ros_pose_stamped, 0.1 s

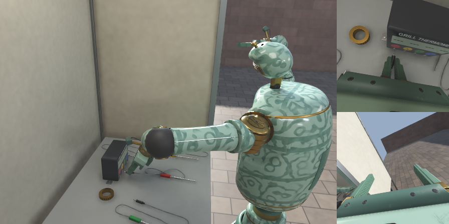R 395 -443 488, 86 51 -7, 49 -85 -16, 110. L 503 358 45, 48 25 -84, 46 -89 -1, 10. Base. Camera -154 1031 735, 52 -75 -41, -81 -58 3
right_pose: {position: {x: 0.3949, y: -0.4433, z: 0.4881}, orientation: {x: -0.719, y: -0.136, z: -0.641, w: 0.233}}
right_gripper: {position: 0.1100}
left_pose: {position: {x: 0.5026, y: 0.3581, z: 0.0454}, orientation: {x: -0.932, y: -0.228, z: -0.273, w: 0.070}}
left_gripper: {position: 0.0095}
base: {forward: 0.0000, left: 0.0000, turn_left: 0.000}

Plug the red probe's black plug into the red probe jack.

right_pose: {position: {x: 0.3950, y: -0.4434, z: 0.4880}, orientation: {x: -0.718, y: -0.136, z: -0.641, w: 0.233}}
left_pose: {position: {x: 0.5043, y: 0.3593, z: 0.0457}, orientation: {x: -0.932, y: -0.228, z: -0.273, w: 0.070}}
left_gripper: {position: 0.0000}
base: {forward: -0.0001, left: 0.0000, turn_left: 0.000}
